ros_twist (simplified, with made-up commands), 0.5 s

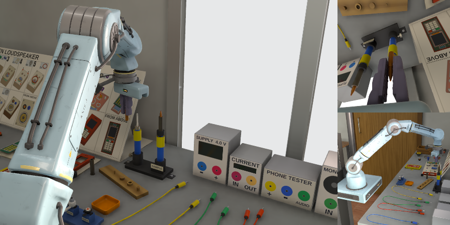R 628 248 200, 0 1 -100, 16 99 1, 8. Camera -170 -381 568, 80 48 -35, 52 -85 2

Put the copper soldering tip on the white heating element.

twist: {linear: {x: 0.065, y: -0.022, z: 0.044}, angular: {x: 0.00, y: 0.00, z: -0.46}}
gripper: {position: 0.006}
